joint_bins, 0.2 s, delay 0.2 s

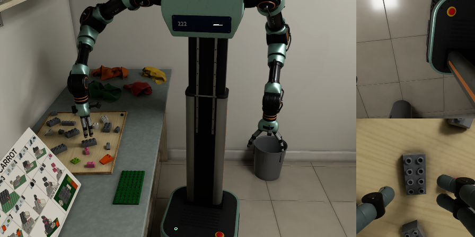R joints -41 59 97 55 -51 -29, 232 -500 882, 2 2 -100, 81 59 3, 46, tips 0 -32 145, 12 31 146, -12 31 146. L joints -52 13 102 11 -50 93, 65 301 787, 0 0 -100, 0 -100 0, 126, tips 0 75 145, 12 -74 147, -12 -74 147. Torso joints 915. Base. Camera 1447 195 1681, -85 -19 -49, -21 98 -2

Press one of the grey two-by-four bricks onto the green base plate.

134 119 123 123 124 122 93 128 128 128 128 128 128 128 128 128 128 128 128 128 128 128 255 128 128 128 128 128 128 128 128 128 128 128 128 128
